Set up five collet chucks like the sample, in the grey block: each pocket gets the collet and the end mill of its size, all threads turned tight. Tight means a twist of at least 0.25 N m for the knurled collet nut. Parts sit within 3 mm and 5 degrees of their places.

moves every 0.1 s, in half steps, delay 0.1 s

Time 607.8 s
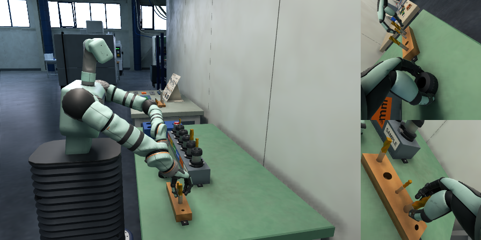C515 R500629458500600500585500552023t513522605i520557605m506556605e425540433 L480642526500600500458500591046t513486605i520428606m505428605e453583617

Rt500505500i500496500m500495500 L498484504t501487498i499508500m500507499
Rt500505500i500496500m500495500 L498470508
Rt500506500i500496500m500495500 L501458525500494500500
Rt500501500i500495500m500495500 L503448544500486500500
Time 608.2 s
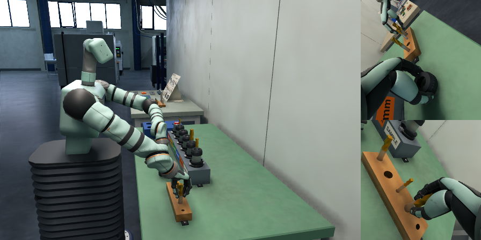C515 R500630458500600500585500552012t513527605i520553605m506550605e425540433 L480640527500600500458500591044t513485604i520428606m505428605e453582618

Rt500504498i499499499m500499499 L505444563500480500500
Rt500510497i499497499m499497498 L506444574500478500500
Rt501516494i499496498m499496497 L508446580500476500500
Ri499494498m500495497 L509450582500476500500
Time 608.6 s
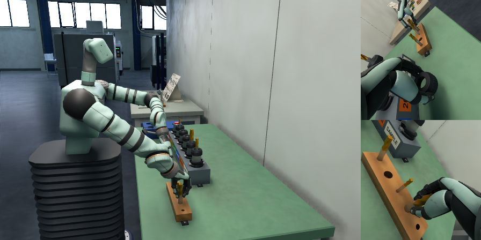C515 R500630458500600500585500552010t513528605i520552605m505549605e425540433 L481629539500600500447500584044t513485605i520428606m505429605e454575631

R496480503i499492497m500494497 L508452584500476500500e487458567
R496460503t501512496 L508452584502474501500
R497434505 L506452583502474501500
R498412513 L506452583500476500500
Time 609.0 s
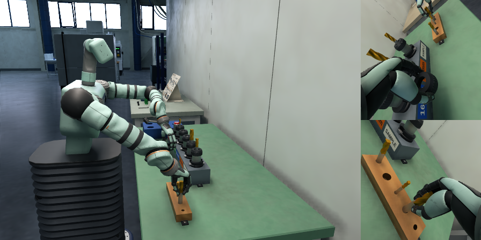C515 R500626458500600500585500552007t513530604i521552605m505548605e423540433 L484619557501600500431501573044t513485605i520428606m505429605e451566647

R500398536 L508450584500476500500
R503394562 L510452585501474503500
R504404587 L510452585501474503500
R506420605 L508452584500474500500
